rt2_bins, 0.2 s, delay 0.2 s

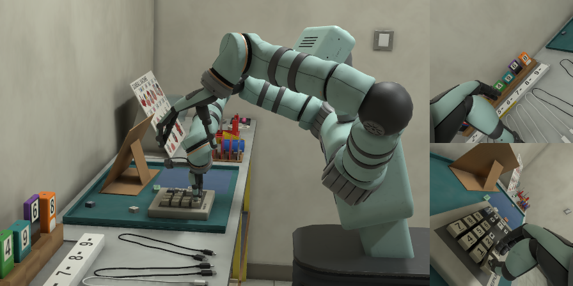R 469 -140 59, -1 -9 -100, 5 -99 9, 17, tips 12 27 102, 17 56 105, 3 57 106. L 436 351 315, 0 0 -100, -100 0 0, 81, tips 13 10 103, 18 -89 104, 3 -90 105. Base. Camera 279 1694 616, 8 -97 -22, -100 -9 3

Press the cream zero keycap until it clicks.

0 133 127 139 128 128 130 117 128 125 128 128 128 128 128 127 129 129 127 128 128 128 128 0 128 128 128 128 128 128 128 128 128 128 128 128
